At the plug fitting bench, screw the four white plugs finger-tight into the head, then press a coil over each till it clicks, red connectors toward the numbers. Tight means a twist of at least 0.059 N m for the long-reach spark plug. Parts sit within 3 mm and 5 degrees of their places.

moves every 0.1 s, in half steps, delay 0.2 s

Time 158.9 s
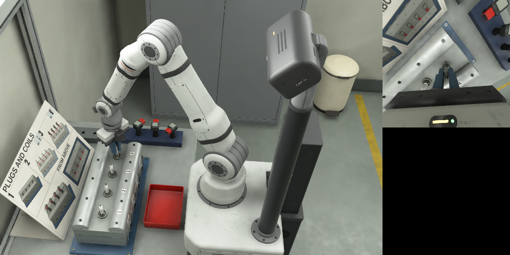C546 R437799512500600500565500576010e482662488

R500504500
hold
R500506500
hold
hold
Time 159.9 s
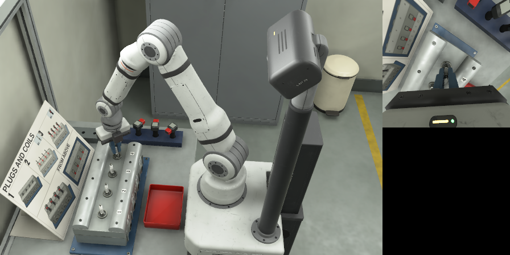C546 R437799512500600500589500545009e482662488

R500506500500622500500
R500506500499622502500
R500506500499620502500
R500506500500620500500
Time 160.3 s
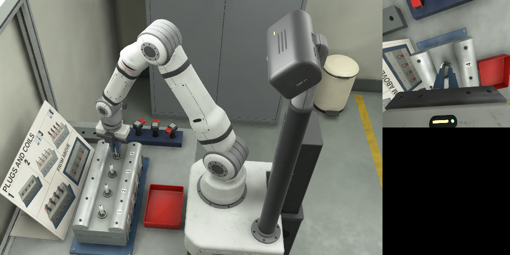C546 R437799512500600500593500464009e482663488

R501506498500620500500
R501506498499622502500
R501506498499622502500
R501506498499622502500
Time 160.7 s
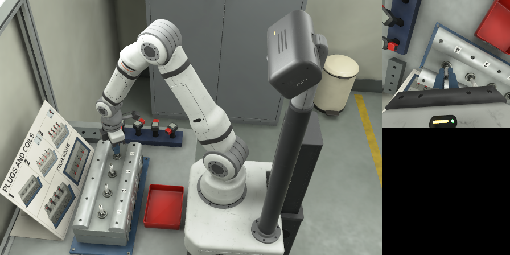C546 R437799512500600500537500407009e482663488

R501506498499620502500
R501506498499620502500
R501506498500620500500
R501506498500622500500
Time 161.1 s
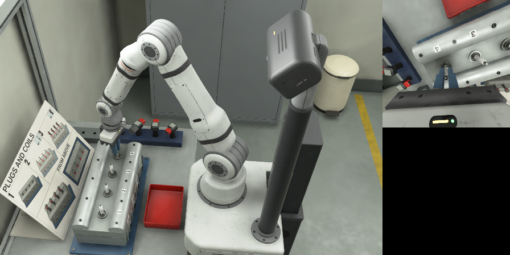C546 R437800512500600500456500410009e482662488

R501506498499622502500
R501506498499622502500
R501506498500620500500
R501506498500620500500
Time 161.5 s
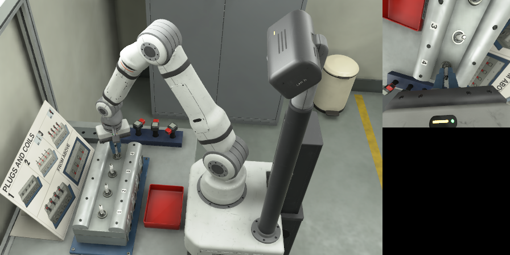C546 R437800512500600500404500473009e482663488

R501506498499620502500
R501506498499622502500
R499506497500622500500
R499506497500620500500
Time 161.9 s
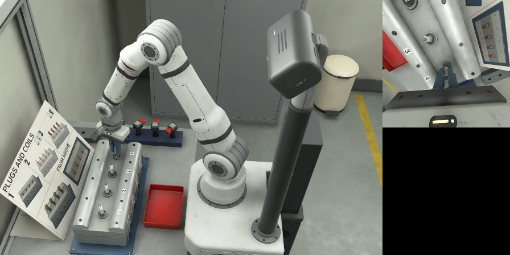C546 R437800512500600500415500553009e482663488

R499506497499620502500
R499506497499620502500
R499506497499614502514
R500504500500574500508
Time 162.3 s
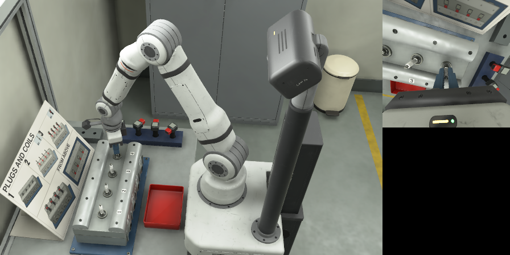C546 R437800512501600500482500598009e481663488

R500500500500522500500
R500496500500458500500
R500496500501412503500
R500498500500386500500
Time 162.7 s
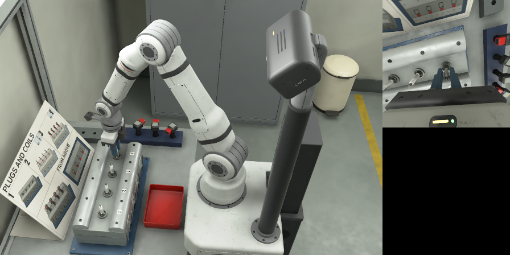C546 R437800512501600500520500598017e481663489

R500500500500382500500
R500500500500380500500
R500500500500380500500
R500500500500380500500
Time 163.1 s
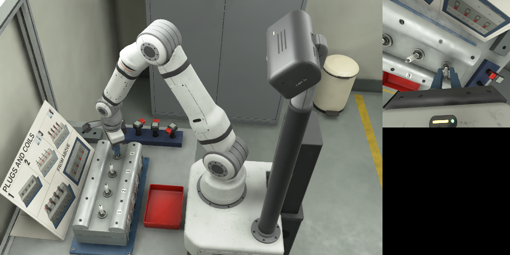C546 R437800512500600500446500584017e482663488

R500500500500382500500
R500500500500382500500
R500500500501380498500
R500500500501380498500
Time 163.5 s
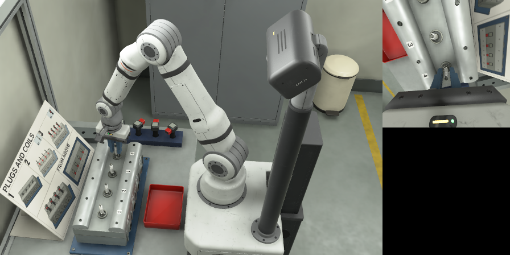C546 R437800512500600500401500517017e482663488

R500500500500380500500
R500500500500382500500
R502500501500382500500
R500500500500380500500
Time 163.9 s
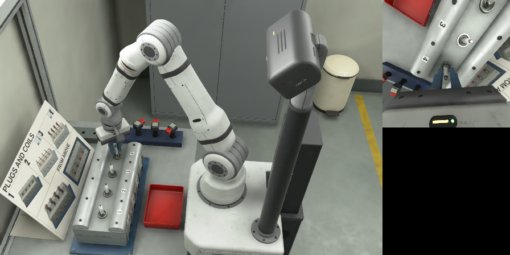C546 R437800512500600500421500438017e482663488

R500500500500380500500
R500498500500380500500
R501498498502380501500
R500500500502380501500
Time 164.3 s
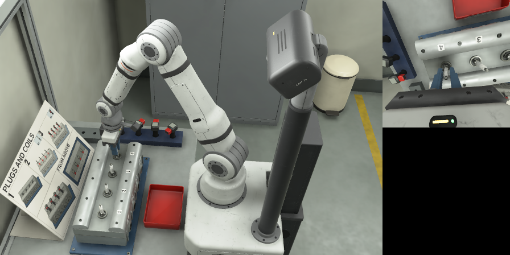C546 R437800512500600500492500400017e482663489

R502500501501382498500
R500500500501382498500
R500500500500380500500
R501500498500380500500
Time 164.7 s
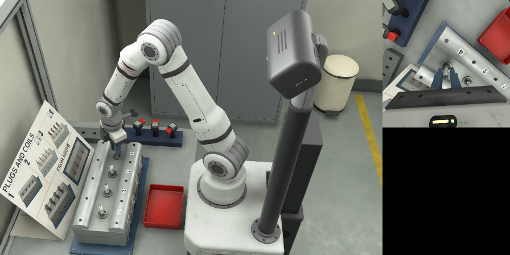C546 R437800512500600500568500427017e482663488

R500500500500382500500
R500500500500382500500
R500500500500388500483
R502500501502426501500
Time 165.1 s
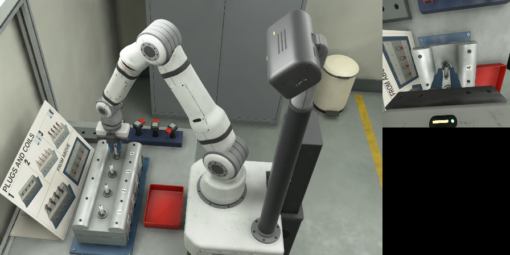C546 R437800512500600499600500501017e482663488

R500500500502468501500
hold
hold
hold
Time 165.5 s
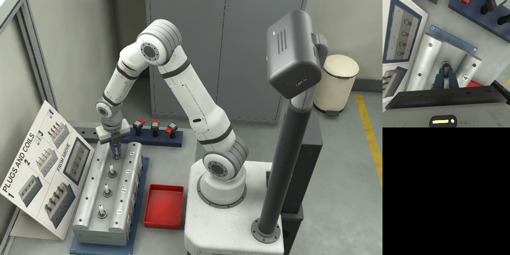C546 R437800512500600500590500544009e482663488

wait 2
R500498500500546500500
R500498500499592502500
R500498500499618502500
R500498500499618502500
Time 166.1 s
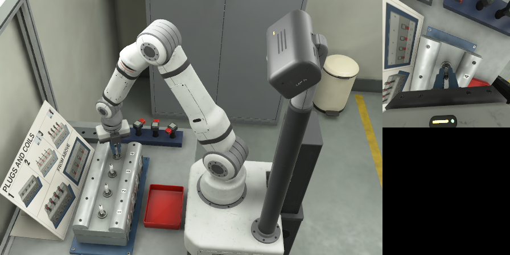C546 R437800512500600500597500525009e482663488

R500498500499620502500
R500498500499620502500
R500498500499620502500
R500498500499620502500
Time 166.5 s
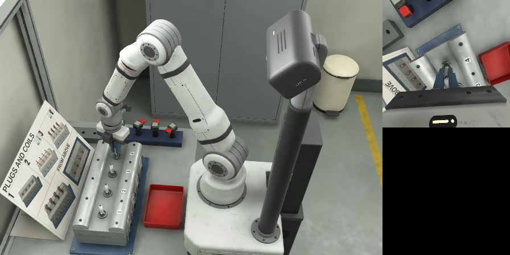C546 R437800512500600500584500445009e482663488

R500498500499620502500
R500500500499620502500
R500500500499618502500
R501500498501620503500
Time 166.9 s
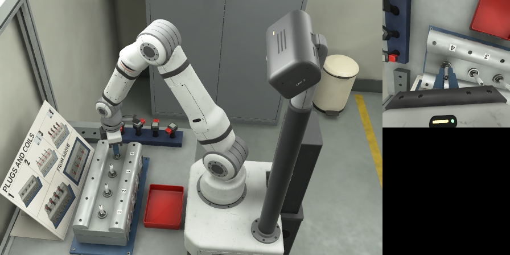C546 R437800512501600500516500401009e481663488

R501500498501620503500
R501500498499620502500
R501500498500620500500
R501500498500620500500
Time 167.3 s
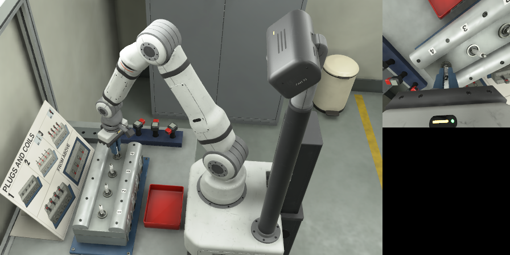C546 R437800512500600500438500422009e482663488

R501500498499618502500
R501500498499618502500
R501500498500620500500
R501500498500620500500
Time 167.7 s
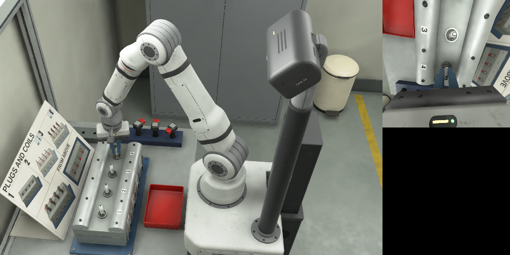C546 R437800512500600500400500504009e482663489

R501500498499620502500
R499500497499620502500
R499500497500620500500
R499500497500620500500
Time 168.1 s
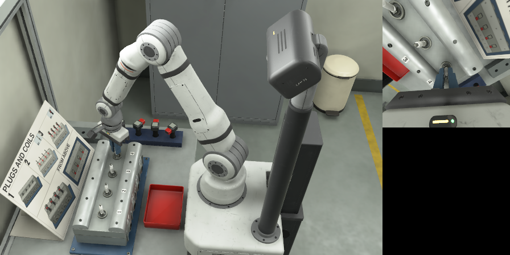C546 R437800512500600500428500570009e481663489

R498500499499620502500
R498500499499612502514
R498500499502572501508
R498500499502520501500
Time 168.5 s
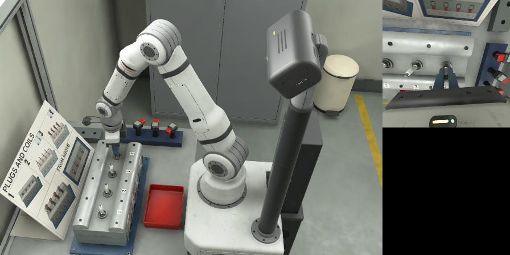C546 R438800512500600500503500600009e481663489

R501500498500458500500
R502498501500410500500
R502498501500386500500
R500500500500380500500
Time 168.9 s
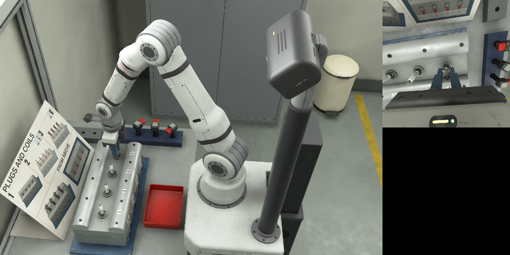C546 R437800512500600500495500600017e481663488

R500500500500380500500
R500500500500380500500
R500500500500382500500
R500500500501382498500
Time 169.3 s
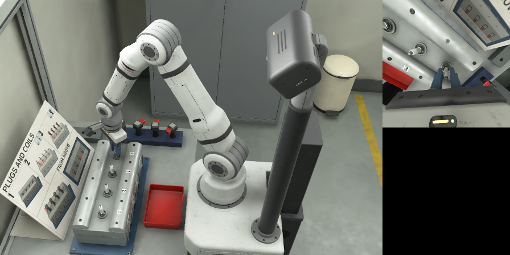C546 R437800512500600500430500571017e481663488

R500500500501380498500
R500500500500380500500
R500500500500380500500
R500498500500382500500
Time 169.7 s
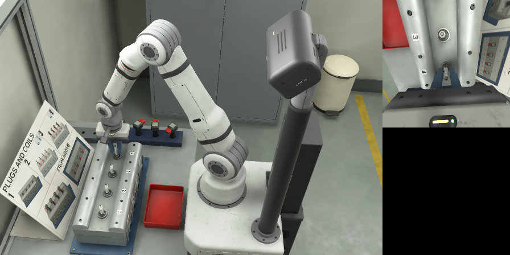C546 R437800512500600500400500496017e481663488

R500498500500382500500
R500500500500380500500
R500500500501380498500
R500500500503380499500
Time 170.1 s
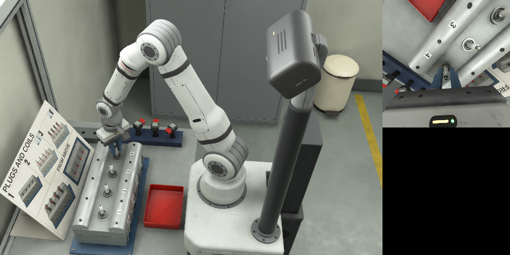C546 R437800512500600500435499424017e482663488

R500500500500382500500
R502500501500382500500
R500500500500380500500
R500500500500380500500
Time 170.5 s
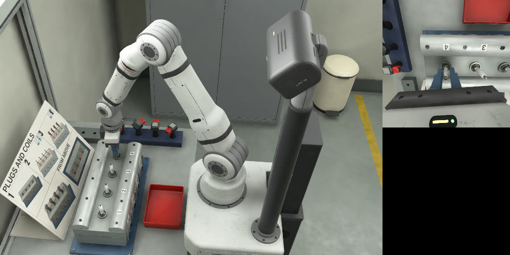C546 R437800512500600500513500401017e481663488

R501498498500380500500
R502498501502382501500
R500500500502380501500
R500500500501380498500
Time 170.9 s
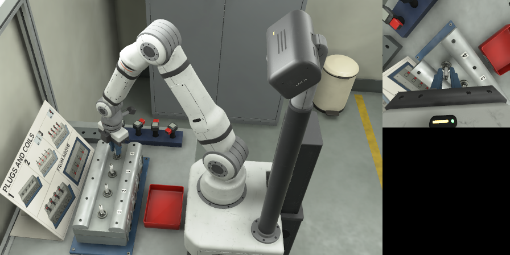C546 R437800512500600499582500443017e481663489

R500500500501380498500
R500500500500390500483
R500500500500426500500
R500500500500468500500
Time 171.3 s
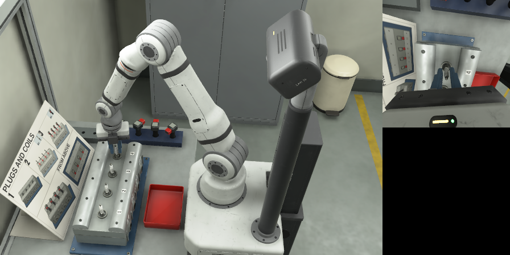C546 R437800512500600500597500522017e481663489

hold
hold
hold
hold
R500500500500546500500
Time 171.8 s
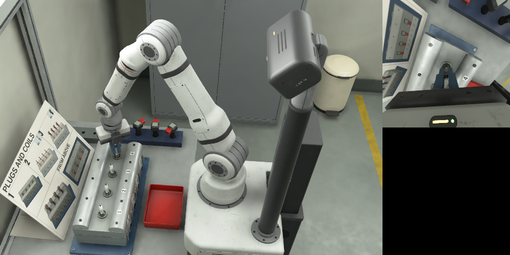C546 R437800512501600500590500544009e481663489

R500500500500592500500
R500500500499618502500
R500500500499620502500
R500500500500620500500
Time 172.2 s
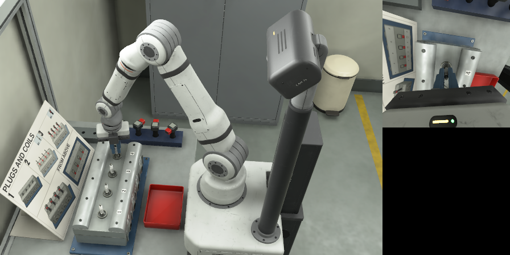C546 R437800512500600500600500505009e481663489

R500500500500620500500
R500500500500620500500
R500500500500620500500
R500500500500618500500
